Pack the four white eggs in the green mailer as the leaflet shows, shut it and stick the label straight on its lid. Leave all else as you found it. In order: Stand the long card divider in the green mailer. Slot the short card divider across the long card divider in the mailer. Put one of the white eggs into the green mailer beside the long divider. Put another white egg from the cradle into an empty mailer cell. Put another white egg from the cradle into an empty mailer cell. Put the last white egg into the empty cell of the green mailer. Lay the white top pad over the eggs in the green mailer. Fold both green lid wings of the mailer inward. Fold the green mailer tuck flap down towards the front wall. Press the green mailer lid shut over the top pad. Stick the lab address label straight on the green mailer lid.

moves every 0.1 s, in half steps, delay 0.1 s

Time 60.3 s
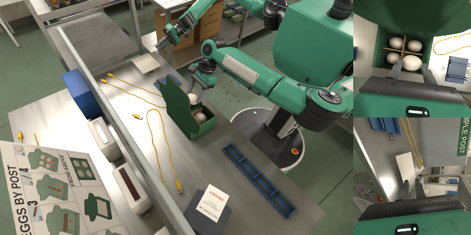C553 R472662483426542448465409476018e572622582 L515657393469593479443500582054e597609336

hold
hold
hold
L504506498
L506518496
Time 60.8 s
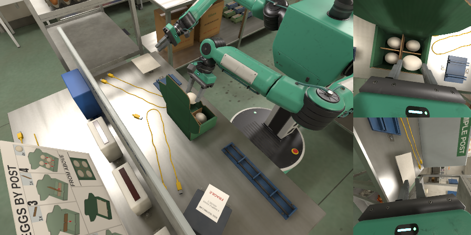C553 R473662483426542448465409476018e572622582 L515657393469593479444500583054e597609337

L506534496
L504542496e498516500
L504546498
L504542500
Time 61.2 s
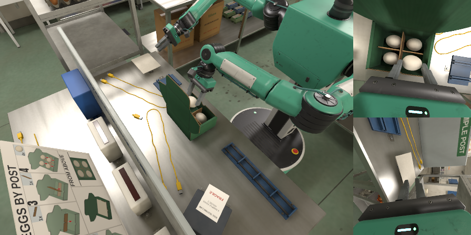C553 R473662483426542448465409476018e572622582 L515664393469593479444500583054e597612336

L504536500
L504528498
L504518498
L504510498
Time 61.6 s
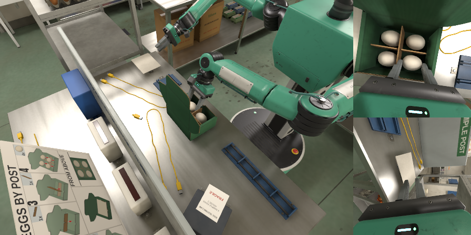C553 R473662483426542448465409476018e572622582 L515672393469593479444500583054e596616336

L504504500
hold
hold
hold
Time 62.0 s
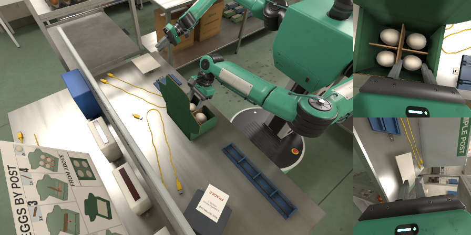C553 R473662483426542448465409476018e572622582 L515674393469593479444500583054e596617336

L502500500502500500503
hold
R502502498502500500503 L502496498
R500508498 L502488498
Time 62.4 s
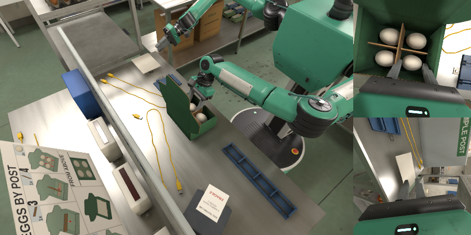C553 R473662483426542448465409476019e572622582 L515674393469593479444500583057e596617335

R498520496502500496500 L502476498
R494532494504498494500 L500464498
R492542492506498492500 L495458490498502502500
R488544491506500492500 L485464475498502504500
